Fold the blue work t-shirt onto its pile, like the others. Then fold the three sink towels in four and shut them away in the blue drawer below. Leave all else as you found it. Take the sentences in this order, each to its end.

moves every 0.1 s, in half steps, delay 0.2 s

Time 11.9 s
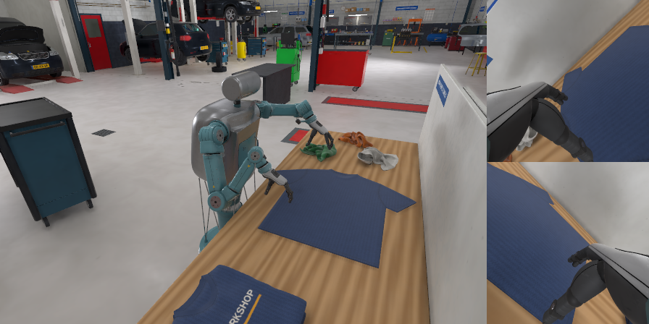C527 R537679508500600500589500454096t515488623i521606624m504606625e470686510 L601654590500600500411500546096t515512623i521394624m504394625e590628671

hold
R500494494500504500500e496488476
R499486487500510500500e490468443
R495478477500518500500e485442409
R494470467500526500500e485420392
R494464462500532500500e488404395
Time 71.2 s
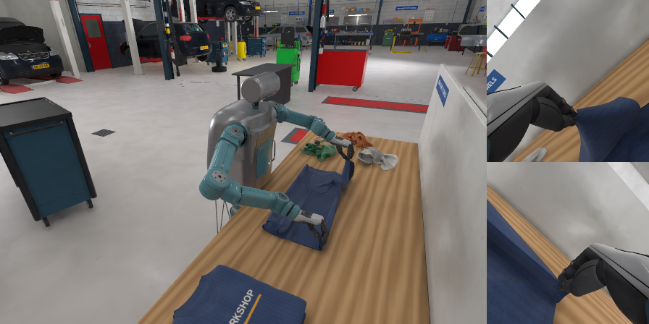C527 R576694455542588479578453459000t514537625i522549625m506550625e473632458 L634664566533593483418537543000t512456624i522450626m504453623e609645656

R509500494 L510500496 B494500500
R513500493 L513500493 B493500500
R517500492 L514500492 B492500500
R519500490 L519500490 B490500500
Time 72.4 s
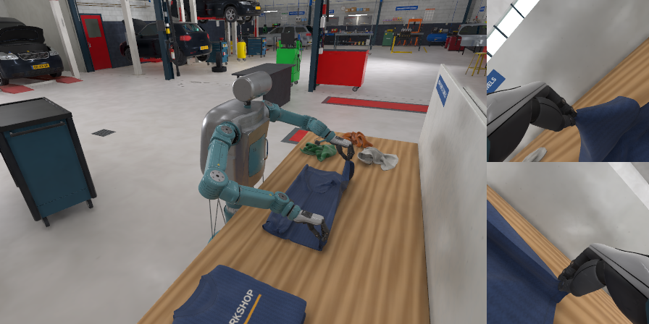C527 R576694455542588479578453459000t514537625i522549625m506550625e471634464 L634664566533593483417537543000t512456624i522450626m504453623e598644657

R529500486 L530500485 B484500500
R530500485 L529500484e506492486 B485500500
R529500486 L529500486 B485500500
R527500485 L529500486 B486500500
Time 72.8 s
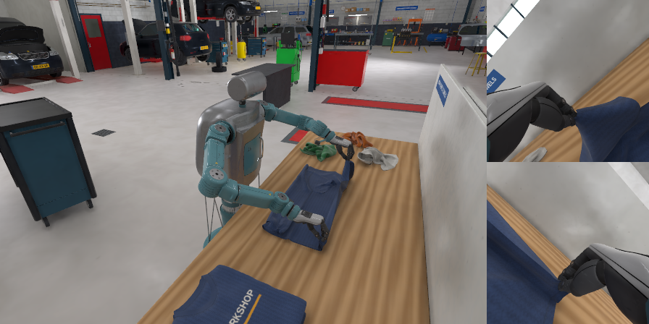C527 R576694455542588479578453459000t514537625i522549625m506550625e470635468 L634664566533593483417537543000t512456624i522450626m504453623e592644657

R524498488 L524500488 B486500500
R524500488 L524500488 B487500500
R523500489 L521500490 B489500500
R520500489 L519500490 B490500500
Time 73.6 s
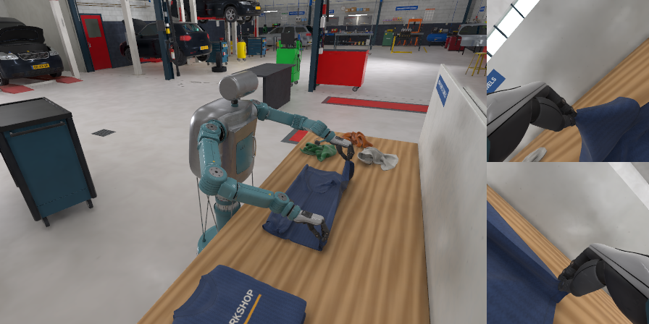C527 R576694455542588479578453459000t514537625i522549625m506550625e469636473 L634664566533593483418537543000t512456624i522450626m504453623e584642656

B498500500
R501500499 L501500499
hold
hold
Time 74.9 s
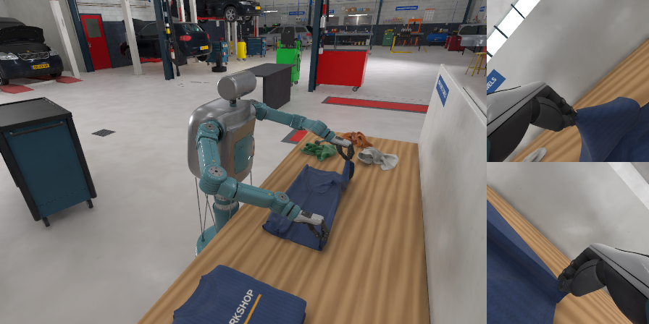C527 R576694455542588479578453459000t514537625i522549625m506550625e469636474 L634664566533593483418537543000t512456624i522450626m504453623e583642656

R489502505496500493500 L459518523497500494500
R487502507494500491500 L449524527496500493500
R486504508494500491500 L446530527496500493500
R486504508496500490500 L446532527496500493500
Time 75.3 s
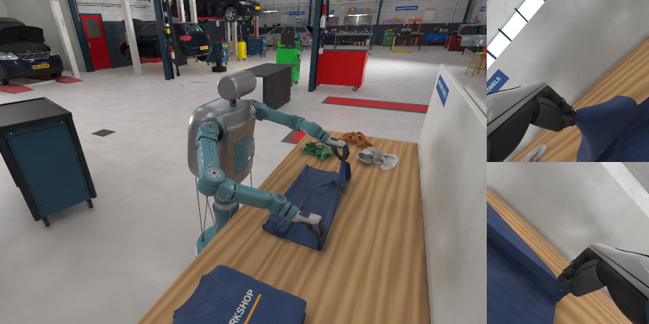C527 R574695456546586476576448460000t514537625i522549625m506550625e466639474 L626667570537591481419541542000t512456624i522450626m504453623e581646662

R486504505495500489500 L449534527497500491500e482522536
R487504507493500490500 L451536527496500490500
R489506505494500491500 L454540525494500491500
R489508505494500491500 L456544523496500493500
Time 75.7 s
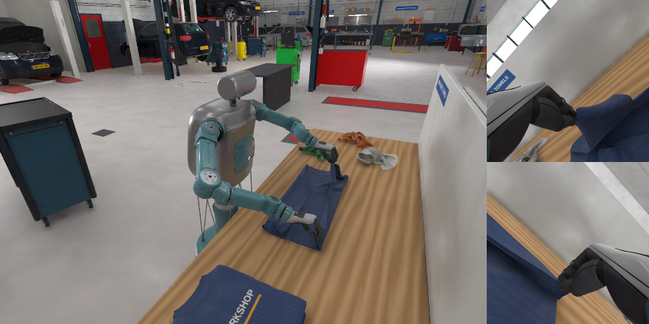C527 R571695457552581473572441462000t514537625i522549625m506550625e462642475 L616674576542588478422548541000t512456624i522450626m504453623e577652670

R487510504496500490500 L456548523496500493500
R487512504495500489500 L459550523496500493500
R489512505495500489500 L460552522496500493500e474526522
R489514505494500491500 L463554519497500491500e476524518
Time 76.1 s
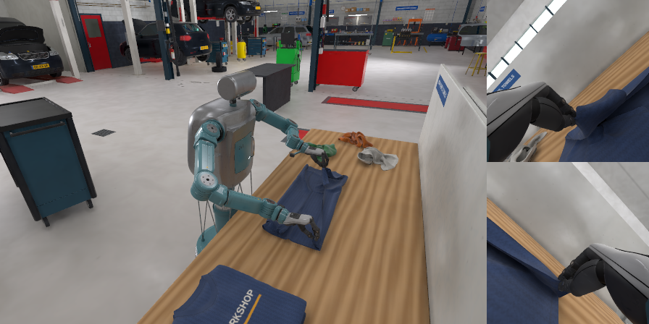C527 R569697458558576470567435465000t513537625i522549625m506550625e459646476 L607684581547585475425553539000t512456624i522450626m504453623e571659676

R490514504494500491500 L469552516497500494500
R491514506496500493500 L471546514499500496500
R493514504497500494500 L480536511499500496500
R496510501497500494500 L486528505
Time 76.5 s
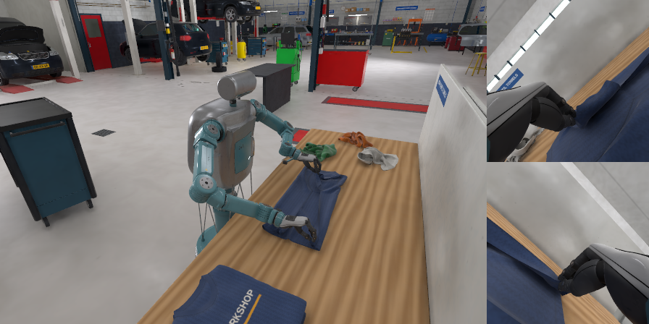C527 R567700459562571467563430467000t513537625i522549625m506550625e458649477 L600694585551582473428558538000t512456624i522450626m504453623e566664680

L493516504
hold
L500500500
hold
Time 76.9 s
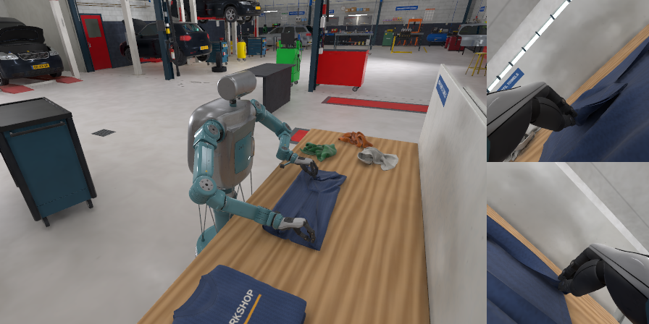C527 R567701459564569467561428468000t513537625i522549625m506550625e457651478 L598698586552581473428559538000t512456624i522450626m504453623e564665681

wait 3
R500498500504500507500t506539480i496476487m499489494 L503498500501500504500t507466481i495526486m501508495
R501498499508500514500t504524489i498489494m499498497 L503496500504500510500t505482491i497512494m500499499
R501496499510500519500t502501498i499508500m499511500 L501496499507500513500t503505498i499493499m500487501
R501496501510500519500t502490499i500518500m499514500 L500498500508500514500t503517501i500483501m500485502
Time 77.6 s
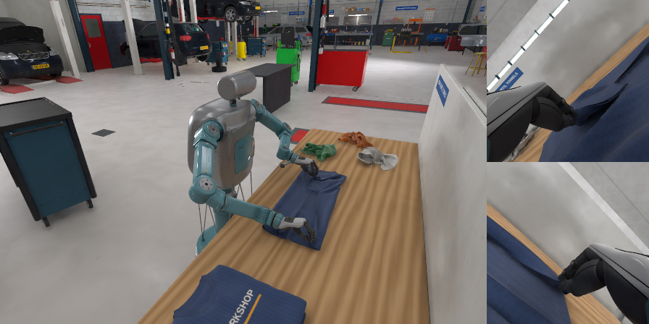C527 R567701459560573469565432466000t513537625i522549625m506550625e457649477 L598698586549583474426556538000t512456624i522450626m504453623e565665681

R500496500508498517500t502487500i499521501m498516501 L500498500507500516500t505520502i501480501m500485502
R501496499508498517500t501486501i499516500 L501496501505500514500t504518501i500485499m500489501
R501496499510500519500t500494501i499505500m499505501 L500496500507500513500t501507500i499496499
R503496500510500519500t500499500i500499499 L501496499507500513500t500501500
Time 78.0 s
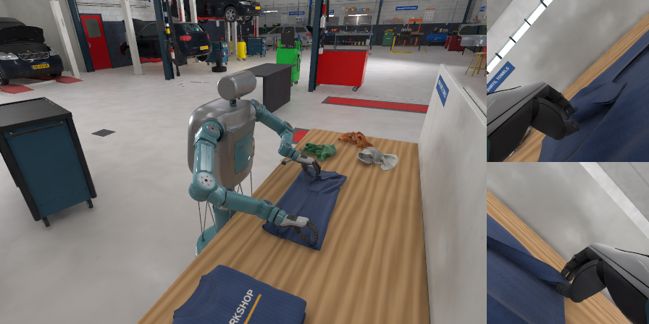C527 R566700459550582474573443462026t515527624i521569626m504567625e458644475 L598698586540589478421546541025t515474625i522431626m504436625e567663680

R503496500510500519500i500497500m500499500 L501496499507500513500t499498500e516484490
R501498499508500517500 L501498499507500513500i500501500
R501498499505500511500
L500498500
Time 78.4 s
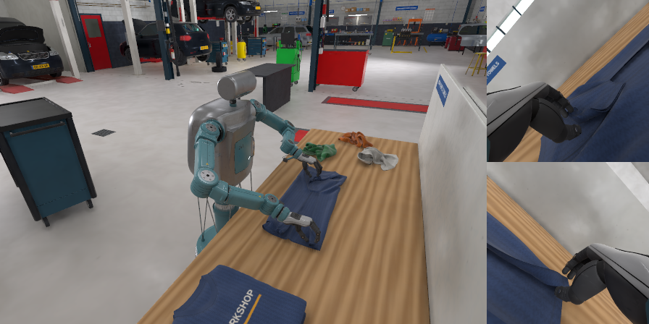C527 R566700460539590480580456459027t515526624i521568625m504568626e461639474 L598697586532593483417536543027t515474624i521432625m504433625e570660678

hold
hold
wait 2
R500500500503500503500 L500502500501500504500
R500502500504500507500 L500502500504500507500
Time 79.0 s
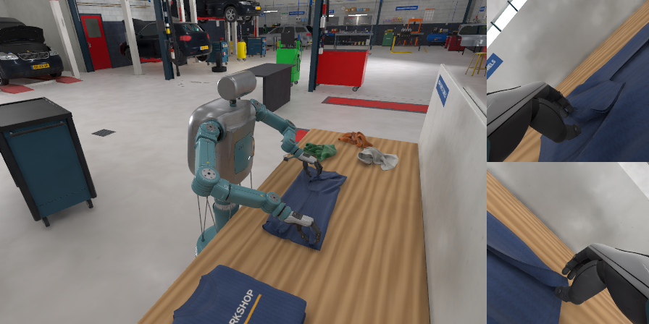C527 R566700459537591481581458458026t515526624i521567625m504568625e462638473 L598697586531594484417535543027t515474624i521432625m504433625e570660678

R503500500505500511500 L501502499505500511500
R504500499508500517500 L501504499508500514500
R503500497510500519500e527468496 L503504500508500514500
R501500499510500519500 L503502500508500514500
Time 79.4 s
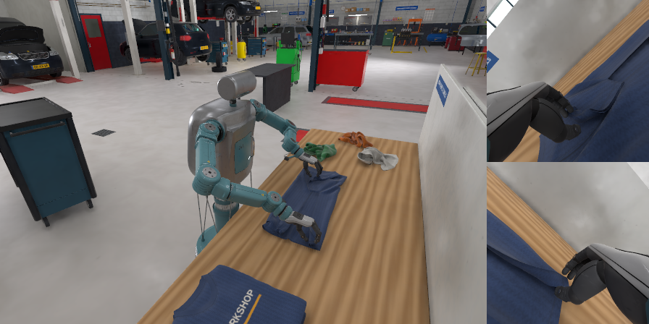C527 R567700460531594484583465457026t515526624i521567625m504568625e465635473 L597698586525596486415528544027t515474624i521432625m504433625e571659677

R501500499508500517500 L500502500507500516500
R501500499508502517500 L500500500507500516500
R500502500510502519500 L500502500510500516500
R501500501510500519500 L499502499510500516500
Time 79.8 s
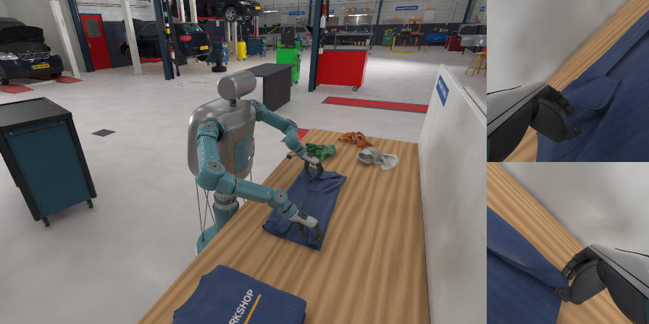C527 R566701459519598490587479455026t515526624i521567625m504568625e470629473 L597698586514599492412516546027t515474624i521432625m504433625e573657675

R500500500510500519500 L497500500508500514500
R499500501508500517500 L496500501507500516500
R491500506508500514500 L487500507507500513500
R480500511505500511500 L476500512505500511500
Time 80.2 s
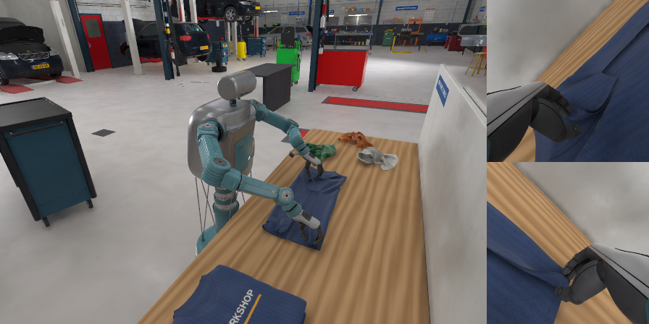C527 R566701460505600497588494454026t515526624i521567625m504568625e475625473 L596698586503600499411503546027t515474624i521432625m504433625e575656672

R460500519503500506500 L463500519504500510500
R446498527503500503500 L457498525504500507500
R444494529503500503500e452488491 L460486528504506504500e498488524
R450488526 L470476529503512503500t500496499i500503499m500501499e502478531
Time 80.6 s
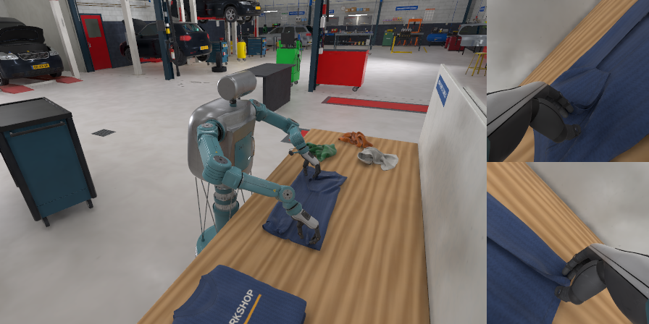C527 R560701463499600501589501454026t515526624i521567625m504568625e469624472 L590699589495600502412494546027t515474624i521432625m504433625e574656674

R457474522 L484466527501514501500t501492498i500505499m501503499
R467460518500498500500 L497460523500514500500t500500501i500500501m501500500
R477452514500492500500 L504458518500514500500t500499500i500499500m500500501
R484452512500488500500 L508458517500514500500t499505501i500497501m500498501
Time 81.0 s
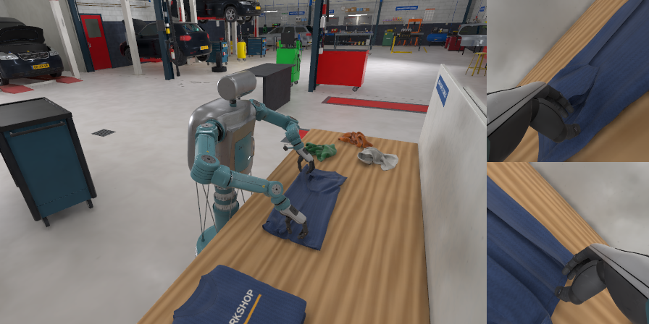C527 R550697468498600501589502454026t515526624i521567625m504568625e460621471 L585693595494600504416493553020t516469623i521435624m504434624e575651680

R491450514499486499500 L510456516500512500500
R495448515499486499500 L508456517499512501500
R498448516500488497500 L507458516499512501500
R500452514500488497500 L508462514501510501500
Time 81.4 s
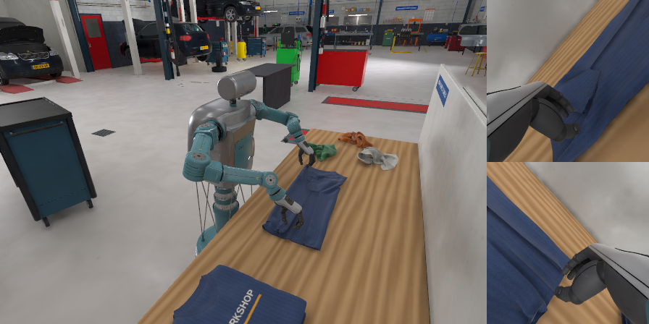C527 R547686471499600500592501462026t515526624i521567625m504568625e454618471 L587684599495600504421493561026t515473624i521432626m504433625e575645685

R501460510500490500500 L507470510501508501500
R504470507500494500500 L506478509500506500500
R503484506 L503488506
hold
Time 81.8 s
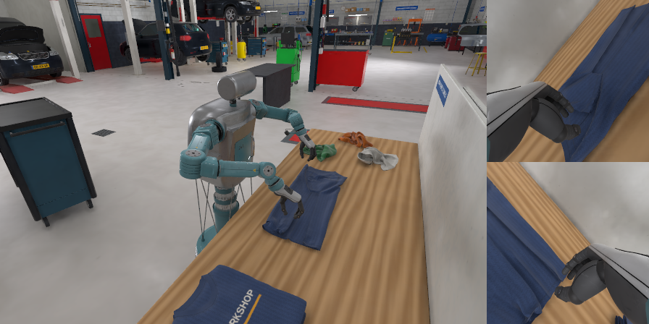C527 R547677474500600500595500469026t515526624i521567625m504568625e452616471 L588676602494600505426492567027t515474624i521432626m504432625e575641688

hold
L501500499
hold
B500499501
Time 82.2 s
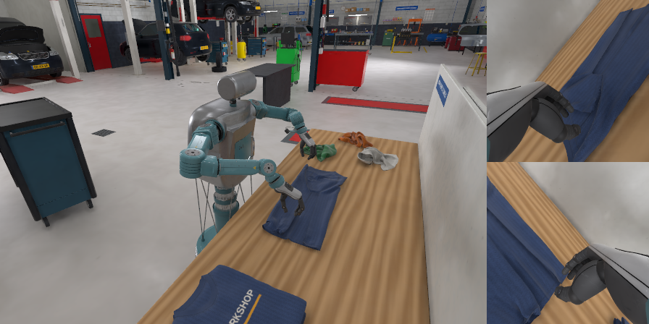C527 R547675474500600500595500469026t515526624i521567625m504568625e452616471 L588675602494600505426493567027t515474624i521432626m504432625e575640688

B498494504
B496488508
B494482513
B492476518
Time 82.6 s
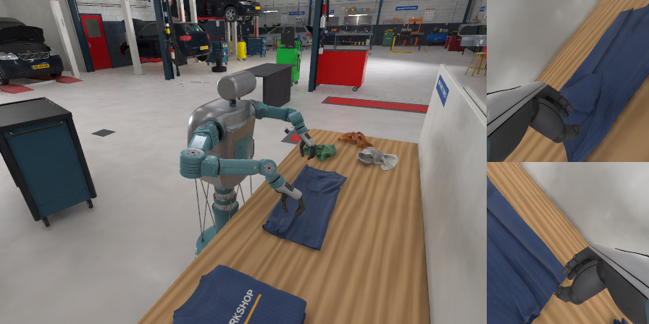C527 R547675474500600500596500471026t515526624i521567625m504568625e452616469 L587675602494600505425493566027t515474624i521432626m504432625e572640688

B489470522
B488464525
B487459529
R500500497 B485455533
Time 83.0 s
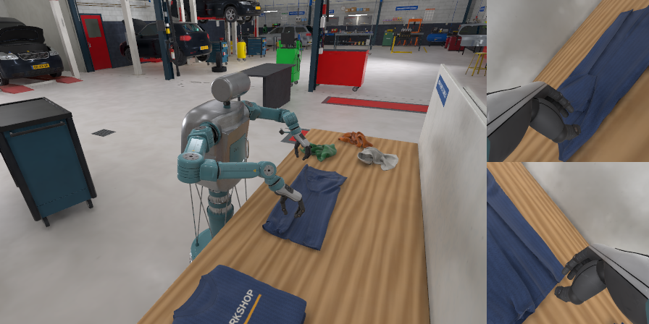C527 R546675470500600500597500477026t515526624i521567625m504568625e451616459 L577675600494600504421493561027t515474624i521432626m504432625e557640685

B484451536
B483446538
B482442541
B481440543
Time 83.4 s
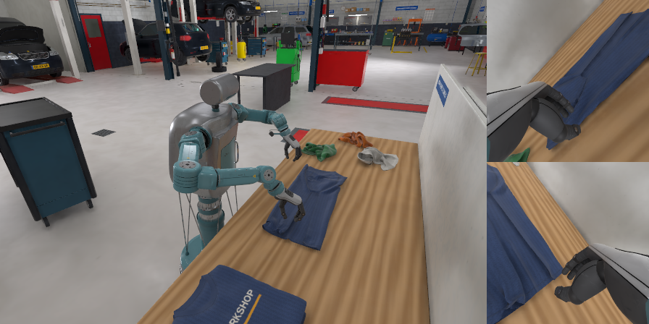C527 R545675462500600500599500488026t515526624i521567625m504568625e452616441 L561675596494600503415493552027t515474624i521432626m504432625e532640678

B480437545
B480435547
B480434548
B480433548
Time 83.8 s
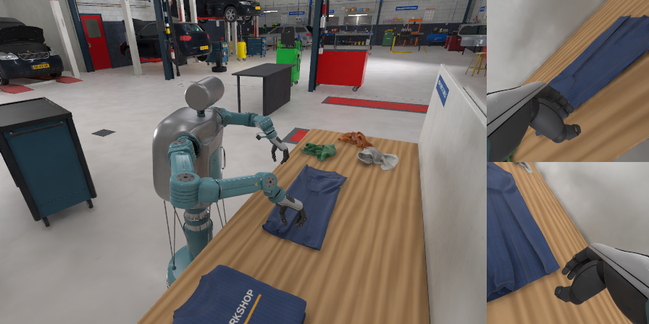C527 R544675453500600500600500502026t515526624i521567625m504568625e456616419 L542675587493600503408493540027t515474624i521432626m504432625e502640665

B479432548
B479433548
B480434547
B480435546
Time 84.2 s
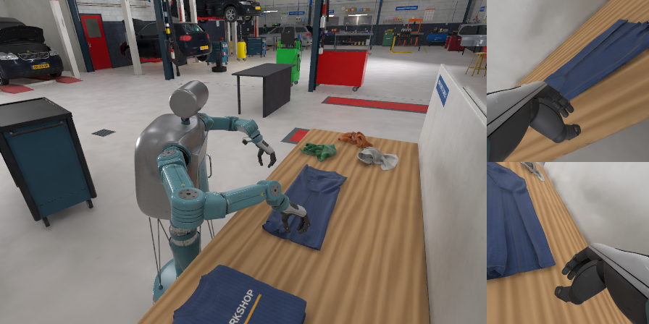C527 R546675443500600500599500517026t515526624i521567625m504568625e463616396 L523675575493600502404493525027t515474624i521432626m504432625e471640646

B480437545
B481440544
B482444541
B483447538
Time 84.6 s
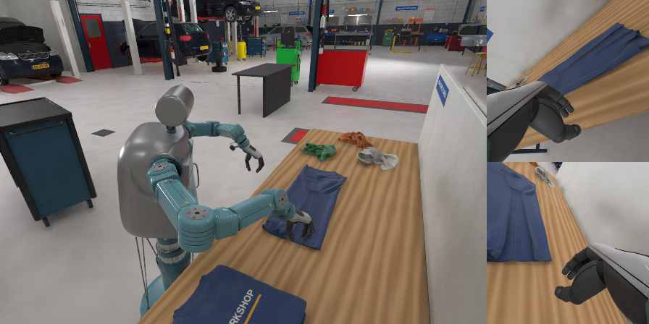C527 R548675434500600500595500531026t515526624i521567625m504568625e473616376 L507675562493600501401493512027t515474624i521432626m504432625e446640624

B485451535
B486455532
B487460529
B488465525
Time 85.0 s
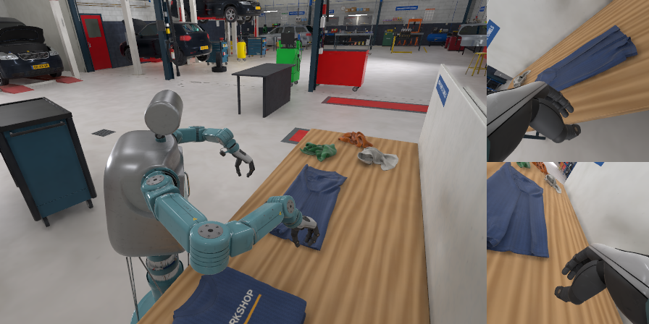C527 R551675427500600500591500541026t515526624i521567625m504568625e483616361 L496675550493600500400493500027t515474624i521432626m504432625e428640605

B490471521
B492477517
B494483513
B496489509
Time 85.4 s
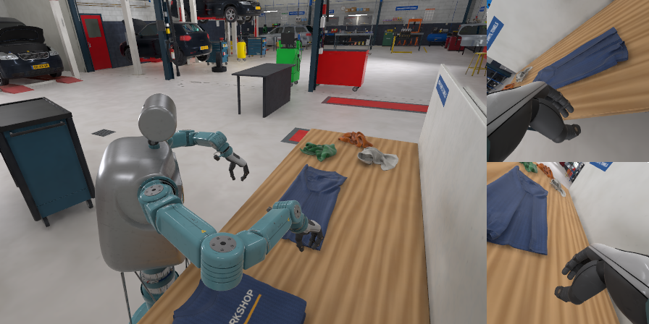C527 R553675423500600500588500547026t515526624i521567625m504568625e490616353 L490675542493600499400493494027t515474624i521432626m504432625e419640592

B498495504
hold
hold
R504500513500496500500t500496500i500504500m500504500 L510500487500494500500t500504500i500496500m500496500
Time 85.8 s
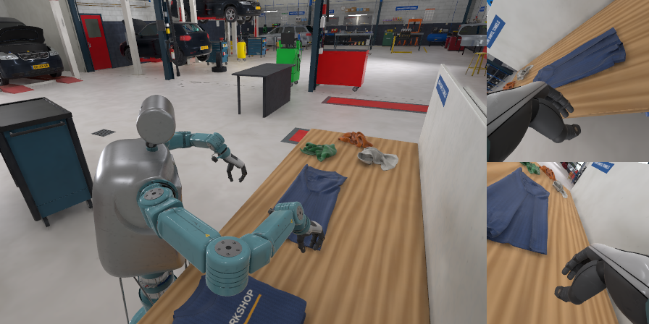C527 R554675423500600500587500549026t515526624i521567625m504568625e492616351 L488675540493600499401493492027t515474624i521432626m504432625e416640589

R509500524500492500500t500493500i500507500m500507500 L522500471501488499500t500507500i500493500m500493500
R518504539500486500500 L535502453501482499500
R520506550500482500500 L543504441500476497500
R520506553500482500500 L546504439500474497500
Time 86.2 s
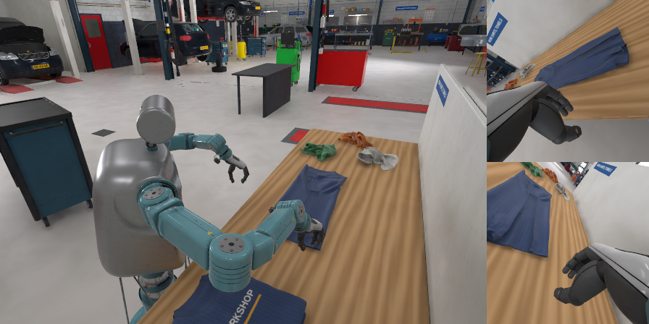C527 R556675428500600500584500554037t515521624i521573625m504573625e495616354 L493675535493600499402493484037t515479624i521427626m504427625e425643585

R519508551500482500500 L544506439503474497500
R519510548500482500500 L542508440503472497500
R518512547500480500500 L543510441501472496500
R518512544500480500500 L543512444500474497500e562508435
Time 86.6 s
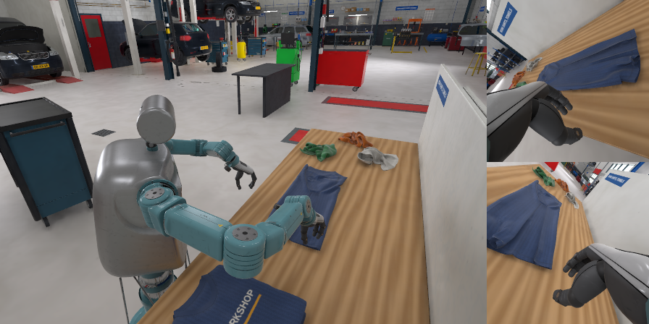C527 R560677438500600500576500565040t515519624i521574625m504574626e502616363 L502677522495600499407495465040t515481624i521425626m504426625e443648572

R516514543501482499500 L541514447500474497500
R516516540501482499500 L538514447503474497500e551500434
R515518538500482500500 L538516447503474497500e551484440
R514520534500482500500 L538516450501474496500e549470444
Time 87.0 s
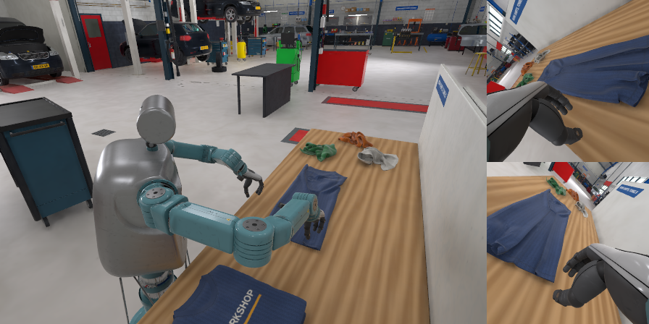C527 R564680448500600500566500575040t515519624i521574625m504574626e507618371 L511680510497600499415497447040t515481624i521425626m504426625e455650558

R512522533500480500500 L536518454500474497500e543468444
R512522530501482499500 L536520454500474497500e541466441
R511526528501484499500 L535524453501474496500e536468437
R511534526501484499500 L535532455501476496500e531472434
